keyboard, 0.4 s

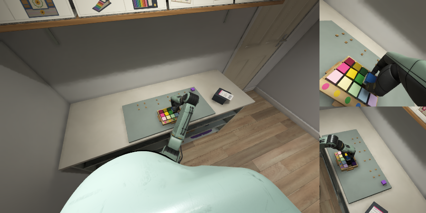R 118 692 517, -1 100 0, -35 0 93, 15, tips 20 32 149, 21 78 150, 8 54 76, -13 51 68. Base. Camera 787, 0 79 61, 100 0 0

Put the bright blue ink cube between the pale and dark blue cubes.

> d7 f11 w1 e1 x15
